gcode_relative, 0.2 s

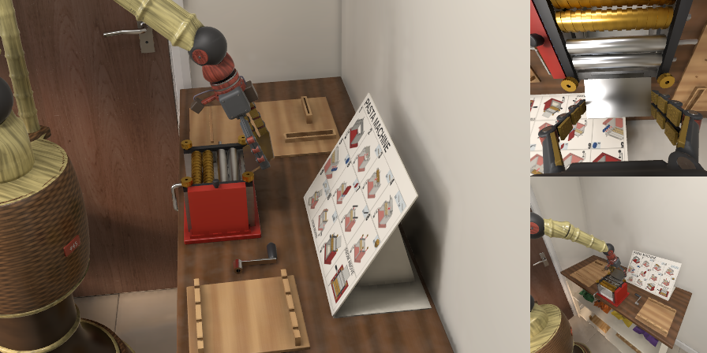R 659 164 152, 32 18 -93, -49 87 0, 119. Base. Camera 1322 -1213 1026, -37 77 -52, 91 41 -5

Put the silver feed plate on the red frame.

G91 G1 X0.3 Y0.4 Z-0.3 A0.0 B0.0 C0.0 S132.0
